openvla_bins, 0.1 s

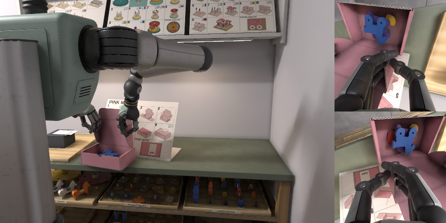R -187 97 1260, -17 86 49, -91 -33 25, 0, tips 0 -6 142, 23 -9 140, 0 7 147, -23 6 146. L -360 87 1326, 36 89 28, -88 23 41, 0, tips 0 7 143, 23 7 140, 0 -7 147, -23 -4 146. Base. Camera 508, -2 -98 -21

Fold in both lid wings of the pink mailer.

125 127 130 130 145 135 0 128 128 129 128 128 128 128 127 128 128 128 128 132 128 127 126 110 120 0 128 128 128 128 128 128 128 128 128 128 128 128 128 128 128
